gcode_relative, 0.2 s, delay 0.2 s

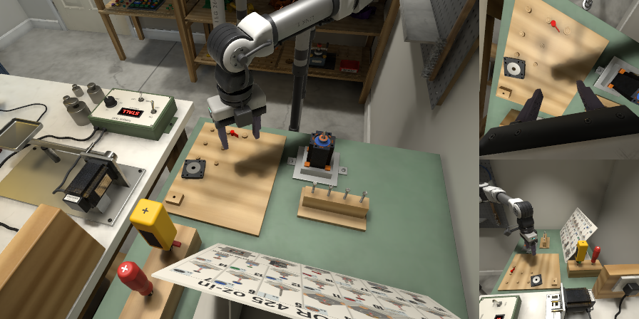R 679 96 128, 0 1 -100, -62 79 1, 66. Base. Camera 1103 255 612, -58 -23 -78, -29 96 -7

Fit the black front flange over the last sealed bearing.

G91 G1 X12.3 Y-38.6 Z-16.8 A0.2 B0.2 C-9.6 S66.0
